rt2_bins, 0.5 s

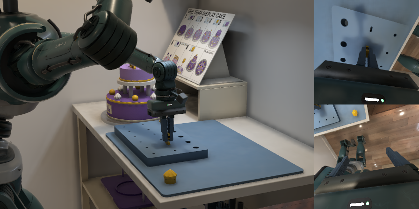R 231 -260 375, 0 0 -100, 0 -100 0, 110. L 471 -2 61, 0 -10 -100, -100 0 0, 7. Base. Camera -88 -1372 557, 35 90 -26, 93 -36 -1

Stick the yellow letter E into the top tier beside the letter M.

0 128 128 128 128 128 128 0 129 141 171 128 128 128 254 128 128 128
